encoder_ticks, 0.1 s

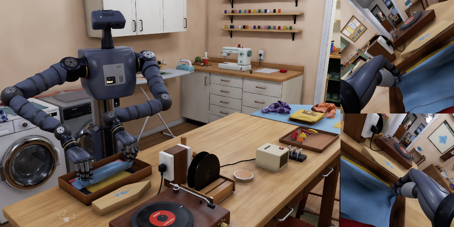R joints 51 70 -82 103 24 -24 58, 549 -327 78, 23 6 -97, 94 23 23, 0, tips 14 42 126, 21 54 127, 2 50 127, -13 47 121, -27 49 110. L joints 56 -5 -94 84 8 -100 103, 495 -112 79, 23 6 -97, -94 -23 -23, 0, tips 14 -39 125, 21 -50 126, 5 -49 126, -13 -47 122, -28 -49 109. Torso joints 817. Base. Camera 1767 -677 734, -81 51 -30, 54 84 -2
2630,2845,1118,3223,2317,1770,2711,0,14,42,126,21,54,127,2,50,127,-13,47,121,-27,49,110,2688,1991,980,3008,2135,914,3218,0,14,-39,125,21,-50,126,5,-49,126,-13,-47,122,-28,-49,109,817,0,0,2048

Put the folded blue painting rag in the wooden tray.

2619,2818,1124,3187,2298,1783,2720,0,19,77,110,19,34,119,5,39,121,-13,47,122,-27,50,110,2668,1995,992,2982,2103,942,3203,0,19,-71,110,19,-32,118,5,-41,122,-13,-48,122,-28,-49,109,816,0,0,2048
